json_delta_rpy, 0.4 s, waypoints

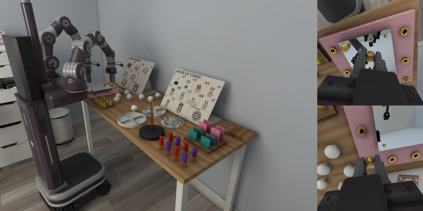R 482 62 113, 0 -1 -100, 21 98 -1, 22. L 351 209 113, 0 -1 -100, 61 79 -1, 22. Base. Camera -453 -1327 600, 68 62 -40, 68 -73 1

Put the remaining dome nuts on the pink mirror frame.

{"right": {"position": {"x": -0.6, "y": -1.2, "z": 0.6}, "rotation": {"roll": 0.1, "pitch": -0.1, "yaw": 0.0}, "grip": 0.00}, "left": {"position": {"x": -0.7, "y": -1.2, "z": 0.7}, "rotation": {"roll": 0.2, "pitch": 0.0, "yaw": 0.0}, "grip": 0.00}, "base": {"forward": 0.7, "left": 53.2, "turn_left": 0.0}}
